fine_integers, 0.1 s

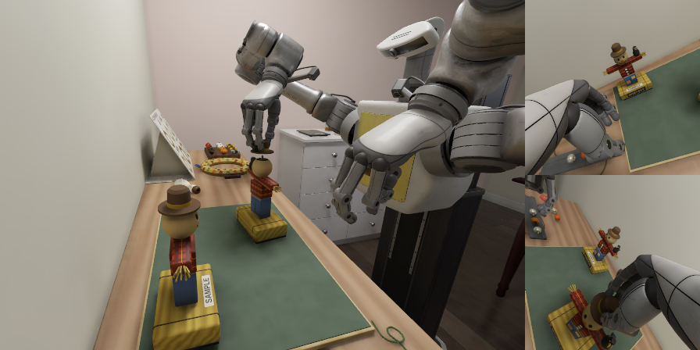R 476 -5 1041, 0 0 -100, 81 59 0, 23, tips 15 30 134, 25 69 135, 6 69 135, -11 46 60. L 421 285 1001, 1 -13 -99, -99 -14 0, 32, tips 15 -26 134, 26 -75 136, 7 -75 135, -11 -43 71. Base. Camera 665 553 1156, -31 -90 -31, -95 31 3
47628,-537,104072,14216,27988,24,2311,1515,2974,13401,2528,6931,13489,629,6879,13496,-1120,4625,6043,42053,28456,100094,23022,-20046,1439,3240,1456,-2625,13418,2553,-7490,13562,700,-7481,13494,-1089,-4322,7096,0,0,0

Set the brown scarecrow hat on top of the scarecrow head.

47618,-516,103988,14203,27969,-136,866,1515,4473,12999,2428,6237,13290,615,6093,13210,-1118,4596,6021,42043,28451,100096,23033,-20056,1419,3204,1437,-2619,13417,2551,-7496,13560,698,-7487,13491,-1090,-4313,7095,20,12,-5
